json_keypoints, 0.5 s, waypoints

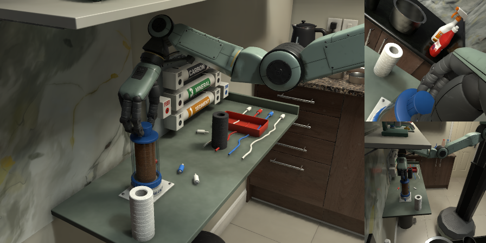R 773 -130 211, 0 0 -100, 42 91 0, 34, tips 20 29 148, 31 82 150, 7 81 150, -14 51 67. Camera 511 745 646, 16 -89 -42, -98 -17 0
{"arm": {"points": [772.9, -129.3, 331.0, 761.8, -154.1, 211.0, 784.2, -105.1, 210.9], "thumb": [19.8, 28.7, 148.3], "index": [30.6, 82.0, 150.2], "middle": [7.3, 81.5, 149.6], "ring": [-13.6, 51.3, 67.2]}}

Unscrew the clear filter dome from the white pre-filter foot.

{"arm": {"points": [773.1, -129.3, 330.7, 764.2, -148.6, 210.8, 782.0, -110.6, 210.7], "thumb": [19.9, 29.1, 148.4], "index": [31.2, 81.9, 150.2], "middle": [7.5, 81.6, 149.6], "ring": [-13.6, 51.2, 67.3]}}
